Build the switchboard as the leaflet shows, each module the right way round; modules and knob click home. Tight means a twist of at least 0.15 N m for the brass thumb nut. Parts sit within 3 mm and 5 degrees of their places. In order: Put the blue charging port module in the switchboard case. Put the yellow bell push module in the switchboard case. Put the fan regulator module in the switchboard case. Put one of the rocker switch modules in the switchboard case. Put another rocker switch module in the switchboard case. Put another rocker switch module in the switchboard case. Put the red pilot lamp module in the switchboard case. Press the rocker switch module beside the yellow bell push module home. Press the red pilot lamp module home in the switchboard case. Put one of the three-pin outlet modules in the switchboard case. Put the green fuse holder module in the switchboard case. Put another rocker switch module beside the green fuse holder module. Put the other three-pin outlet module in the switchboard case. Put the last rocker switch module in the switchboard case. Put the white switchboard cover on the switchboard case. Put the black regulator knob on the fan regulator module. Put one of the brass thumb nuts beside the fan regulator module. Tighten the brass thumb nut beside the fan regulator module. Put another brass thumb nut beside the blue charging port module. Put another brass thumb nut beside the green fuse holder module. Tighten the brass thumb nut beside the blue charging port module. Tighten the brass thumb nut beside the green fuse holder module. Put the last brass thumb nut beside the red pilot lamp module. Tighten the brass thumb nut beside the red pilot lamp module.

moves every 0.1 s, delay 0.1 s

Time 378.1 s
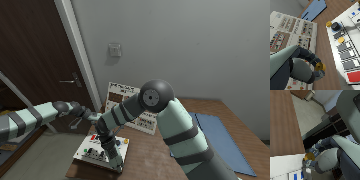C536 R478636288500600500552500414017t513525604i520554605m504554606r491536547e513539297 L442632334500600500404500473017t512475604i520446605m505446605r491464547e398554268

hold
hold
R502500499 L502499499
Rt501514495m501492496
hold
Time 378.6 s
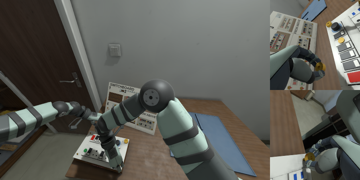C536 R478636288500600500552500414017t512525604i520554605m504554606r491536547e513539297 L442632334500600500404500473017t512475604i520446605m505446605r491464547e398554268

hold
R502502497501500504500
R504506496503499507500
R505507496505499508500
R505506496505500508500t502515495m499492497
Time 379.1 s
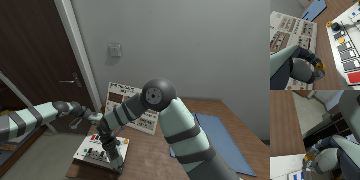C536 R479638287494600503552506415017t512524604i520554605m506554605r491536547e516538298 L442632334500600500404500473017t512475604i520446605m505446605r491464547e398554268

R503505497
R501504499501500502500
R501503500
R501502499
R501501499t503515496
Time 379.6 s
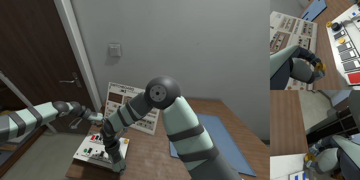C536 R479640287488599507551512415017t512524604i520554605m505554605r491536547e517537299 L442632334500600500404500473017t512475604i520446605m505446605r491464547e398554268

R500500500
hold
R500500501
R499500501499500500500
R499500501499500498500
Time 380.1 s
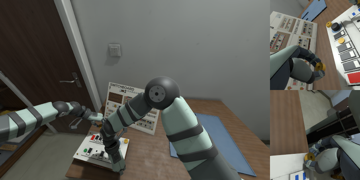C536 R478640287488599506552512415017t513524604i520554605m505554605r491536547e516538299 L442632334500600500404500473017t512475604i520446605m505446605r491464547e398554268

R499501501498500496500
R500502501497500493500
R500502501496500493500
R500502500496500494500
R501502500498500496500
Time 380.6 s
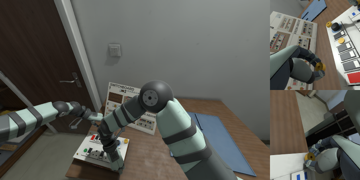C536 R478641287498600501552502415017t513524604i520554605m505554605r491536547e512542299 L442632334500600500404500473017t512475604i520446605m505446605r491464547e398554268

R502502500500504498500
R502500500500520500500
R502500499500537500500e544516535
R502500499500546500500
R502500499500548500500
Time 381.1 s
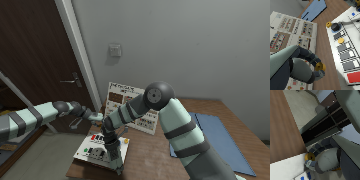C536 R478642287500600499520499402017t513524604i520554605m505554606r491536547e526547310 L442633334500600500404500473017t512475604i520446605m505446605r491464547e399554269

R502500498501548500500
R501500497501548500500
R501500497500548500500e547516510
R501500497500547500500
R501500497500547500500
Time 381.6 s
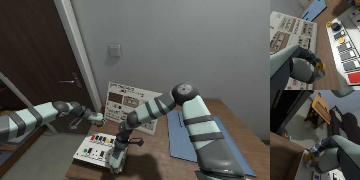C536 R478642287500600500438500422017t512524604i520554605m505554605r491536547e551555317 L442633334500600500404500473017t512475604i520446605m505446605r491464547e398554268

R500500497500544500500
R500500498500529500500
R501500498t504515495i498492497
hold
hold
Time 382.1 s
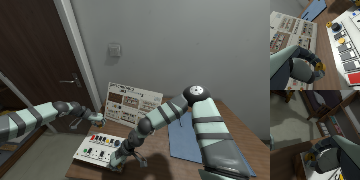C536 R478641287500600500407500462017t512524604i520554605m505554605r491536547e556555317 L442632334500600500404500473017t512475604i520446605m505446605r491464547e398554268

R501500499t503512497i499494498m500494498 Lt503485495i498510497
R501500500500496500500t501504499i500498499m500498499
R501501500500475500500t499500500i501500500m500501500e494504502
R501501500500452500500t499499500
R501501500500441501500t499499500i500501500m500501500
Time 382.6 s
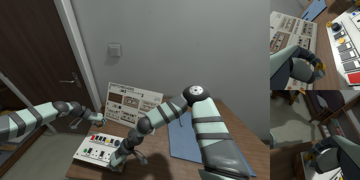C536 R478641287500600500419500442019t513523604i520555605m505555605r491536547e552555317 L442632334500600500404500473017t513475604i519446606m505447605r491464547e398554268

R500501500500437501500t500499500m500501500
R500500500500438500500t500497500i499503500m500503500
R500499500500438500500t500501500i500499500m501499499r500498509
R500499499500438500500t500505500i500496500
R500499499500442500500t500505500i500501500m500499500
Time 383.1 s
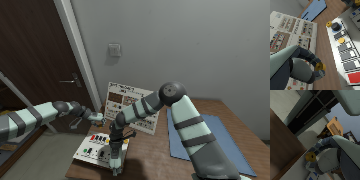C536 R478642287500600500516500401023t512522604i520557605m505557605r492535550e519545306 L442632334500600500404500473017t513475604i519446606m505447605r491464547e398554268

R501499499500462500500t500504500
Ri500498499m500498499 Lt501485495
Rt500509497i499493499m500495498r500500498
R502500500500504500500t501514495i499491498m500493497
R501499499500525500500t501511496i499495499m500495498e529511528
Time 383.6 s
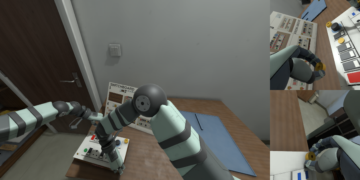C536 R478642287500600500557500418018t513525604i520555605m505556605r491534555e509542297 L442632334500600500404500473017t512475604i519446606m505447605r491464547e398554268

R501499498500547500500i500495499m500494498r500500498
R502499499500560501500t501511497i499494499r500500498
R502499498500562500500t501513496m499494498r500500498
R501499498500562500500i499494498m499493498r500500498e570523523
R500499498500563500500t501510497i499495498m500494498
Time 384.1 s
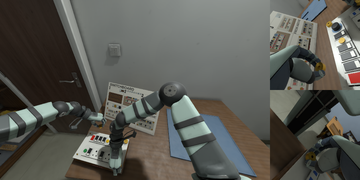C536 R478642287500600500472500404017t513525604i520555605m505556605r491534552e542553315 L442633334500600500404500473017t512475604i519446606m505447605r491464547e398554268

R500499498500562500500t500504499i500499499m500498499r500500501 Lt500485495
R500498498500558500500t501500500i500501500m501501500
R500498499500537500500t501500500 L500500499
R500498500500510500500t501499500i500502501m500501500
R499500501500478500500m500501500e493503502
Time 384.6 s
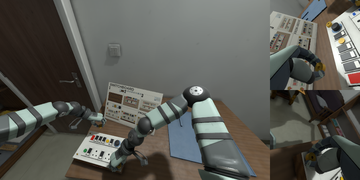C536 R478642287500600500408500461020t513524604i520555605m506557605r491534552e556556317 L442633334500600500404500473017t511476604i519446605m505446605r491464547e398554268

R500501500500453500500t500497500i500504500m500503500
R500501500500441501500t500496500i500504500m500504500
R500500500500437501500t499496500m500502500
R499499499500437500500r500500501
R500499499500438500500t500501500i500498500m500498500r500500503
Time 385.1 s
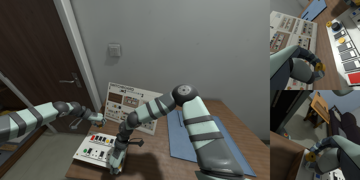C536 R478642287499600500472500404028t513520604i520560605m506561605r491534552e534551313 L442633334500600500404500473017t511476604i519446605m505446605r491464547e398554268

R500499499500438500500t500505500i500495500m500495500
R501499499500442500500t500504500i500494500
R501499499500462500500t500504500i500494500m500495500
Rt500503501i499500500m500501500
Rt500501500i499498499m500499500
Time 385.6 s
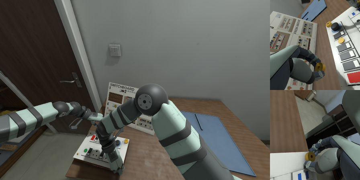C535 R478642288500600500558500418020t513523604i520556606m506556605r491534555e509543297 L442633334500600500404500473017t511476604i519446605m505446605r491464547e399554269

R502500500500504500500t500506498i499495498m500497498r500500499e506505507
R501500499500525500500t501511497i499492498m499493498r500500497
R501500498500547500500t501513496i499491498m499492497
R502500499500560500500t501513496
R502499499500562500500t501515495i499491497m500493497r500500498
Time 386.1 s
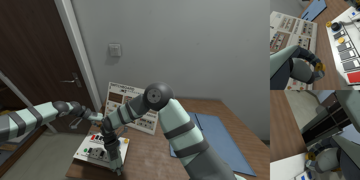C536 R478642287500600500517500401017t513525604i520554605m505555605r491534553e528549311 L442632334500600500404500473017t511476604i519446605m505446605r491464547e398554268

R501499498500563500500r500500498 Lt503485496i499509497m500506498
R500499498500562500500m500492497r500500498e562520513
R500499498500562500500i499492498r500500498
R500499499500558500500t502511497i499494499m500494499
R500498499500538500500t501504499i500498499m500498499r500500501
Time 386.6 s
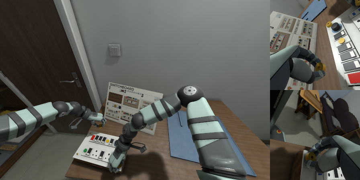C536 R478642287500600500418500442016t512525604i520553605m505555605r491534550e556557317 L442633334500600500404500473017t512476604i519446605m505447605r491464547e398554268

Rt500499500i500501500m500500499
Rm500500499
Rt500499500i500501500m500501500
Ri500501500m500501500
Rt500498500i500503500m500503500
Rt501496500i500504500m500504500
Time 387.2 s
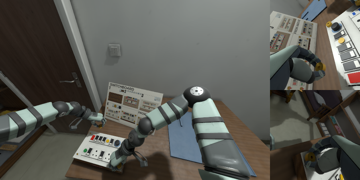C536 R478642287500600500408500462021t512523604i521555605m506557605r491534551e557557317 L442633334500600500404500473017t512476604i519446605m505447605r491464547e398554268

Rm500503500
Ri499503500r500500502
Rt500498500i499502500r500500503
hold
Ri500501500r500500502
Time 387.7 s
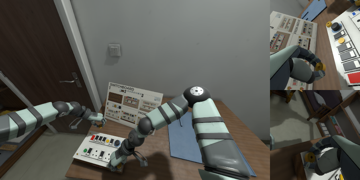C536 R478642287500600500408500462029t512519604i520560605m506561605r491534553e557557317 L442633334500600500404500473017t512476604i519446605m505447605r491464547e398554268

Ri500501500r500500502
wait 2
R500501500501476500500e492503502
R500501500501451500500
R499501500500439500500
R499500500500438500500
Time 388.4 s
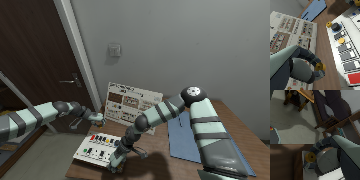C536 R478642288500600501433501425030t512518604i520561605m506561605r491534556e547555317 L442633334500600500404500473017t512476604i519446605m505447605r491464547e398554268

R500499499500438500500
R501499499499438500500t500501500i500499500m500499500
R501499499499438500500t500504500i500495500m500496500
R501499499499442500500
R501499498500464500500t500504500i500495500m500496500
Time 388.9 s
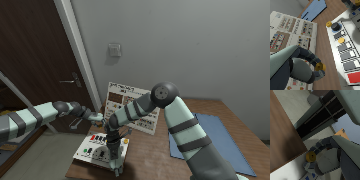C536 R478642288500600500539500408026t512520604i520559605m506559605r491534556e512544300 L442633334500600500404500473017t512476604i519446605m505447605r491464547e398554268

R502500499500486500500t500504500i500495500m500496500e486499489
Ri500499500m500501500
R502500500500504501500t500501500i500501499
R501500499501525500500t501505499i499497499m500498499r500500499
R501500498500548500500t501511497i499493498m499494498r500500497 Lt501485495i500509497
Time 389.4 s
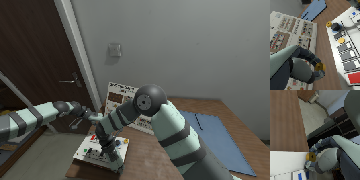C536 R478642287499600500553500415021t512523604i520556605m506558605r491534556e513544302 L442633334500600500404500473017t512476604i519446605m505447605r491464547e398554268

R502500499500560500500t501513496i499491498m499492498
R502499500500561500500t501510497i499494499m500495499
R501499499500561500500t502510497i499494499m500495499r500500498e568524522
R500499498500562500500t502508498i499495499
R500499499500563500500t500503499i500498499m500498499r500500499
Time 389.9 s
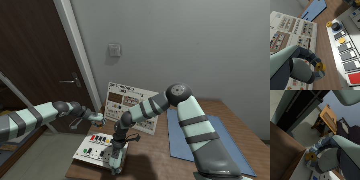C536 R478642287500600500451500413018t512525604i520555605m505556605r491534552e548556317 L442633334500600500404500473016t511476604i521446605m506446605r491464547e398554268

R500499499500558500500t499500500i500501500m500501500r500500501
R500498499500537500500e517505500
R500499500500511500500t501500500i500501500m500501500
R500500500500477500500t501499500i500502500m500501500
R500500500501452500500t501497500i500504500m499503500
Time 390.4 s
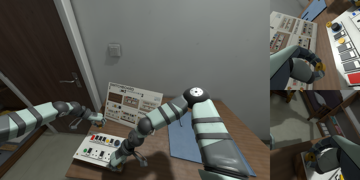C536 R478642288500600500410500457021t511523604i520556605m505557605r491534553e556558318 L442633334500600500404500473016t511476604i521446605m506446605r491464547e398554268

R500500500500440501500t500496500m499504500 Lt503485495
R499500500500438500500t500497500m500502500
R499499499500438500500t500498500r500500501
R500499498500438500500t501502500i500498500m501499500r500499503e430481476
R501499499500439500500t501504500i500495500m500495500
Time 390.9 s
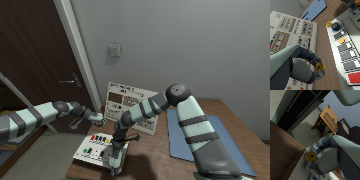C536 R478642287500600501495500400028t512520604i520560605m505560605r491534553e527549311 L442633334500600500404500473016t512475604i521446605m506446605r491464547e398554268

R501499499499443500500r500500502
R501499499499463500500t500504500i500497500m500495500
R501500499500486500500i499500500m500501500
Rt500499500i499498500m501500500
R502500500500504501500t501505499i499495499m500497499r500500499
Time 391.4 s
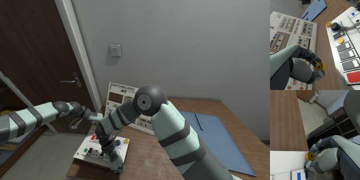C536 R478642288500600500558500418021t512524604i520557606m505557605r491534556e509544298 L442633334500600500404500473016t512475604i521446605m506446605r491464547e399554269

R501500499500525500500t501511497i499492498m500493498r500500497
R501500499501548500500t502515495i499491497m499491497
R502500499500559500500 Lt504485496i498509497
R502499499500562500500t501514495i499491497m500491497r500500498e574528534
R501499499500562500500r500500498
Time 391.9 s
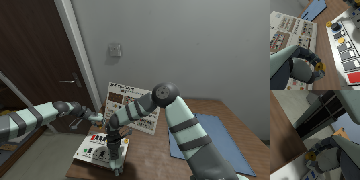C536 R478642287500600500494500400017t513526604i520555605m505556605r492534553e535552314 L442633334500600500404500473017t513476604i521446605m506446605r491464547e398554268

R500499499500563500500t501514496r500500498
R500499499500563500500r500500498
R500498499500558500500t501511497i499494499m499494498e534509501
R500498499500537500500t500504499i500498500m500498500r500500501
R500499500500515500500t500500499i500501500m500501500 Lt501485495
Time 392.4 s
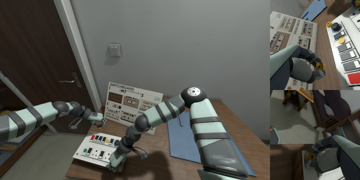C536 R478642287500600500410500457017t512525604i520554605m505556605r492534550e557559318 L442633334500600500404500473017t514476604i520446605m506447605r491464547e398554268

R500499500t501500500
Rt501500500i500501500m500501500
Rt501500500i500501500m500501500
Rt500498500i500503500m500503500
Rt500496500i500505500m500504500
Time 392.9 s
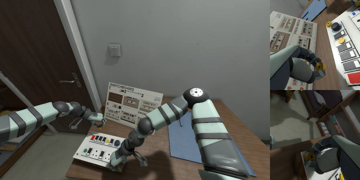C536 R478642288500600500407500462022t513523604i521557605m506558606r492534552e557559318 L442633334500600500404500473017t513476604i520446605m506447605r491464547e398554268

hold
Rr500500501
Rt500498500i499501500r500500503
hold
hold
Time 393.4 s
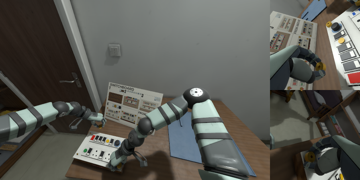C536 R478642288500600500407500462029t513519604i520561605m506561606r492534554e557559318 L442633334500600500404500473017t513476604i520446605m506447605r491464547e398554268

Rt500499501r500500501
Rr500500501
Rt500499500
hold
R500499499500496500500
R500500499500475500500
R500500499500452500500 Lt500485495
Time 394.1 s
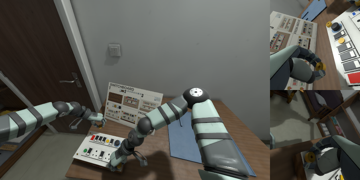C536 R478642288500600500414500450031t513518604i520561605m506561606r491534555e556558318 L442633334500600500404500473017t513476604i520446605m506447605r491464547e398554268

R500500500500440501500e460492499
R500500500500439501500
R500500499500439500500
R500499498500438500500t500501500i500498500m500497499
R500499498500437500500t500504500i500495500m500494499
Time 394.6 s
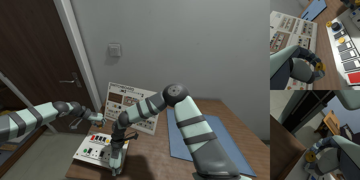C536 R477642287500600500505500400031t513518604i520561605m506561606r491534555e528550311 L442633334500600500404500473017t512476604i520446605m506447605r491464547e398554268

R501499499500442500500i500495500
R501499499500463500500t500504500i500495500m500495500
Rt500504500i500500499m500501500
Ri500501499
R502500501500504500500t500503500i500501500
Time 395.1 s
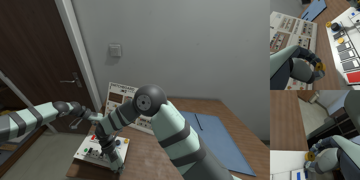C536 R478642288500600500558500418022t513523604i520557605m506557605r491534555e509543298 L442633334500600500404500473017t512476604i520446605m506447605r491464547e398554269

R501500499500525500500t500503500i500501500e528513527
R501500498500547500500t500504500i500501500
R503500499500559500500t500499500 Lt503485496
R503499499500562500500t500504499i500497500m499498500
R502499497500562500500t501508497i499495499m499495498r500500498e570526522
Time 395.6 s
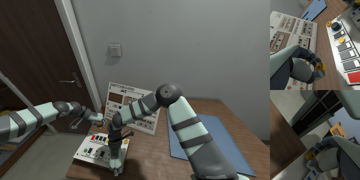C536 R478642287500600501482501402021t512524604i520558605m506558605r491534555e536553314 L442633334500600500404500473017t512476604i520446605m506447605r491464547e398554268

R501499497500561500500t501511497i499494499m499494498
R500499498500562500500t501507498i499497499m500497499
R500498498500559500500t501498500i500502500m500502500r500500501
R499498499500537500500t501493501i500505501m501504501r500500502
R499498499500510500500t501492501m500504501
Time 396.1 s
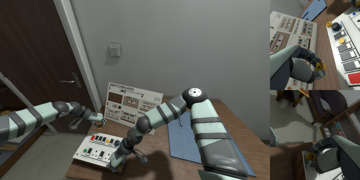C536 R478642287500600500408500460022t512523604i520558605m505559605r492534554e557559318 L442633334500600500404500473017t513476604i520446605m506447605r491464547e398554268

R499500500500478500500t501493500e492502501
R500501501500452500500t501497500
R500501501500439501500
R500500500500437501500
R500499498500438500500
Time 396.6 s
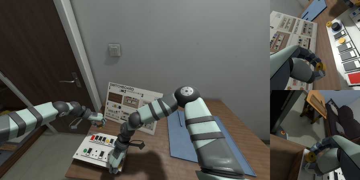C536 R478642287499600500462500407031t513517605i520561606m505561606r491534555e542555316 L442633334500600500404500473017t513476604i520446605m506447605r491464547e398554268

R500499498500439500500t500503500i500497500m500498500e430479476
R500499499500439500500t500506500i500494500m500494500
R501499499499442500500i500494500
R501499499500462500500t500505500i500494500m500494500
R502499499500485500500t500504500i500499499m500499499
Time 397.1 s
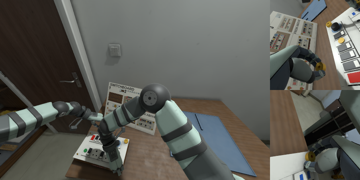C536 R478642287500600500556500417021t513523605i520557606m505556606r491534555e510544299 L442633334500600500404500473017t513476604i520446605m506447605r491464547e399554269

R502500501t500504500
R502500501500504500500t500503499i500495499m500497499
R501500499500525500500t501508497i499492498m500493498r500500498
R501500498501548500500t501511496i499490498m500490497e557522544
R502500500500560501500t501513496r500500497
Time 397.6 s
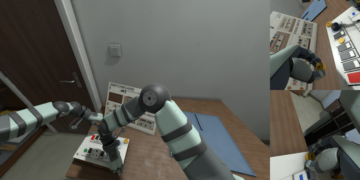C536 R478642287500600500527500404018t513524604i520554605m505554605r491534554e521548308 L442633334500600500404500473017t513476604i520446605m506447605r491464547e399554269

R502499500500562500500t501515495i498491498m500492497
R501499499500563500500t502515495m500491497r500500498
R501499499500562500500r500500498
R500499499500563500500r500500498e552517505
R501499499500559500500t502511497i499493498m500493497
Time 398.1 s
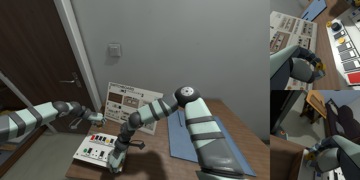C536 R478642288500600500425500434017t513525604i520554606m505554605r492534551e554559318 L442632334500600500404500473017t513476604i520446605m506447605r491464547e398554268

R501499499500537500500t500504499i500498499m500498499r500500501
R500499499500514500500t499500500i500501500m500501500
R500499499t500499500
Ri500501500m500501500
Rt501500500i500501500m500501500
Rt500498500i500503500m500503500
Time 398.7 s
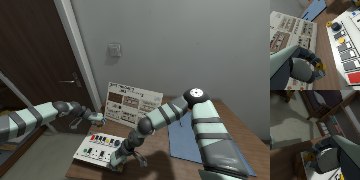C536 R478642287500600500407500462021t512522604i520556606m505557606r492534552e558560318 L442632334500600500404500473017t513476604i520446605m506447605r491464547e398554268

Rt500494500i499507500m500506500r500500501
Rm500504500r500500502
Rt500497500i500503500r500500503
hold
hold
Rr500500501
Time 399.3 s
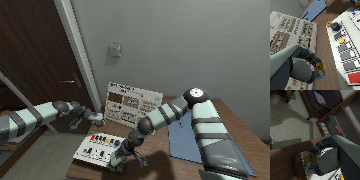C536 R478642287500600500408500462031t512518604i520561606m505561606r491534555e558559318 L442632334500600500404500473017t513476604i520446605m506447605r491464547e398554268

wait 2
R501500499500475500500
R501500500500450500500e477498502
R500500501500439500500
R500500500500438500500
R500500499500438501500
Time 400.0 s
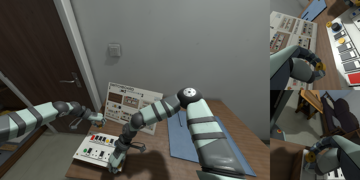C536 R478642288500600501452501412031t512518604i520561606m505561606r491534555e542556317 L442633334500600500404500473017t513476604i520446605m506447605r491464547e398554268

R500499498500438500500t500501501i500497500m500498500
R500499498500438500500t500504501i500494500m500494500
R500499499499443500500t500505500i500499500
R501499499499463500500t500507500m500494500
R502499500500485500500t500506499m500500499
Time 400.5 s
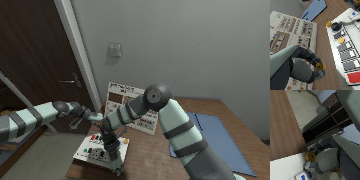C536 R478642287500600500553500415024t512521605i520558606m505557606r491534555e510544299 L442633334500600500404500473017t513476604i520446605m506447605r491464547e399554268

Rt500505499
R503500500500504500500t501502499i500497499m500497499
R502500499500525500500t502507498i499494499m500493498r500500499 Lt502484495
R501500498501548500500t502508498i499493499m500491498r500500497
R502500499501559500500t501507498i499496499m500493498
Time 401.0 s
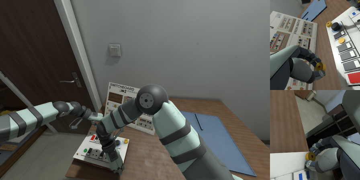C536 R478642288500600500537500407019t513525604i520557605m505556605r491534555e521547308 L442633334500600500404500473017t512476604i520446605m506447605r491464547e399554269

R502500499500562500500t500509498
R501499499500562500500t501511497i500496499m500493498r500500498
R501499499500563500500t501509498i500497499m500494498
R501499498500562500500t500503499i500499500m500498499r500500499
R501499498500558500500t500499500i499500500m499500500r500500501
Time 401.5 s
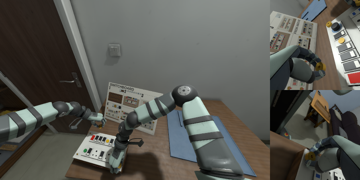C536 R478642288500600500433501426018t512525604i520556605m506556606r492534551e553557317 L442633334500600500404500473017t512476604i520446605m506447605r491464547e398554268

R500499499500537500500i500501500m500501500e519506501
R500499500500510501500t501499500i500501500
R500500500500478500500t501499500i500502500m500501500
R500500500501452500500t501497500i500504500m500503500
R499500500500440500500t500496500m500504499
